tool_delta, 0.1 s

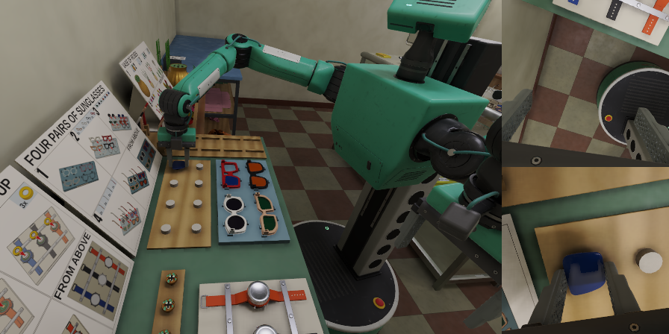R -185 508 727, 0 100 1, 99 0 15, 40. L 292 301 215, 0 100 0, -30 0 95, 110. Base. Camera 524, 6 57 82, 99 -11 0

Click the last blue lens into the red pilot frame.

R500502495500500500492 L500500500500500500500
